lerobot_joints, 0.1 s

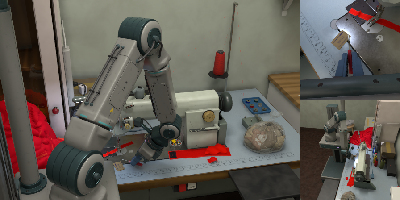R joints -47 43 -8 125 -116 -46 14, 258 326 27, -49 32 -81, 54 84 1, 9. Torso joints 499. Camera 85 -789 913, 17 85 -49, 98 -20 0
{"j1.pos": -46.9, "j2.pos": 43.4, "j3.pos": -8.4, "j4.pos": 124.6, "j5.pos": -116.3, "j6.pos": -45.9, "j7.pos": 13.5, "grip.pos": 8, "t1.pos": 499.4}

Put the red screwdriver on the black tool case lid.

{"j1.pos": -46.8, "j2.pos": 39.4, "j3.pos": -10.2, "j4.pos": 126.1, "j5.pos": -119.7, "j6.pos": -48.1, "j7.pos": 15.7, "grip.pos": 0, "t1.pos": 499.5}
